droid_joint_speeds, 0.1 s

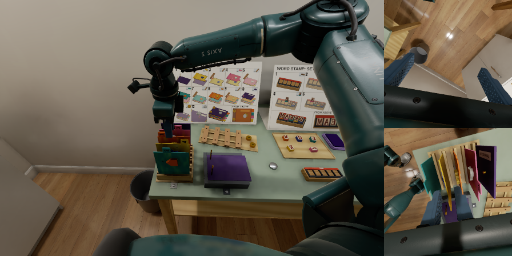R joints 112 28 -112 97 -72 77 -3, 465 -103 210, 0 0 -100, 92 -40 0, 22. L joints 0 125 27 112 -47 98 -147, 321 329 415, 0 0 -100, 0 100 0, 110. Torso joints 406. Base. Head -22 42. Camera 107 -31 541, 69 -28 -67, -37 -93 0

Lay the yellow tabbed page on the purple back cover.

[-0.03, 0.00, -0.02, 0.04, -0.04, -0.04, 0.04, 0.80, 0.00, 0.00, 0.00, 0.00, 0.00, 0.00, 0.00, 0.00, 0.000, 0.000, 0.000, 0.00, 0.00, 0.00]
